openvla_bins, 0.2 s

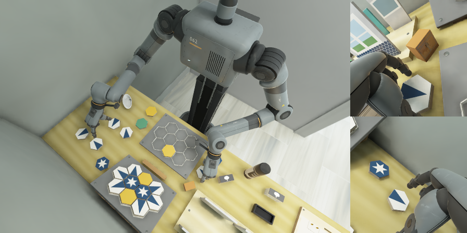R -392 55 880, -3 46 89, -59 71 -39, 71, tips 17 -13 122, 29 105 123, 6 44 75, -13 40 67. L 156 297 883, -4 50 87, 14 -86 50, 53, tips 17 1 123, 28 -94 125, 6 -43 74, -13 -41 66. Base. Camera 1845, 3 -46 -89

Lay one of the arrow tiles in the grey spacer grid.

128 128 128 128 128 128 188 128 128 128 128 128 128 128 128 128 128 128 128 128 130 131 128 128 128 139 128 128 128 128 128 128 128 128 128 128 128 128 128 128 128
